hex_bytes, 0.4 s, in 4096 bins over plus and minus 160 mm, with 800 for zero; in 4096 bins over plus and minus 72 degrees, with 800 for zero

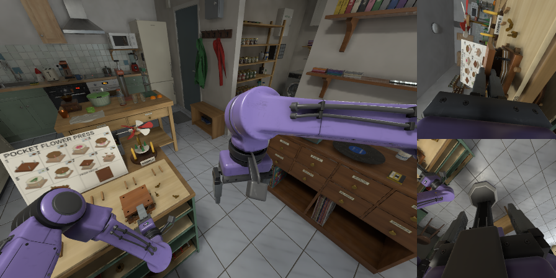R 73 310 215, 0 100 0, 99 0 14, 94. L -295 609 342, -61 1 79, 1 100 -1, 11. Camera 1537, 0 57 82, 100 0 0

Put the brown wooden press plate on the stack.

8008008008008008000008068287FB7AF800802FFE
